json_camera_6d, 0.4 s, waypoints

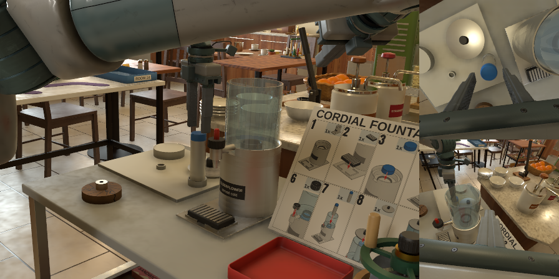R 228 -162 944, -18 23 96, 98 -3 19, 0. L -29 -38 1227, -3 96 28, 51 26 -82, 62. Base. Camera 1290, 3 -96 -28
{"right": {"position": [0.228, -0.162, 0.944], "rotation": [-0.072, -0.973, 0.221, 0.981, -0.029, 0.191], "gripper": 0.000}, "left": {"position": [-0.029, -0.038, 1.227], "rotation": [0.857, -0.116, 0.501, 0.514, 0.259, -0.818], "gripper": 0.062}, "base": [0.000, 0.000, 0.000]}

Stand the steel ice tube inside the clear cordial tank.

{"right": {"position": [0.228, -0.162, 0.944], "rotation": [-0.072, -0.973, 0.221, 0.981, -0.029, 0.191], "gripper": 0.000}, "left": {"position": [-0.030, 0.023, 1.245], "rotation": [0.857, -0.119, 0.501, 0.514, 0.259, -0.818], "gripper": 0.062}, "base": [0.000, 0.000, 0.000]}
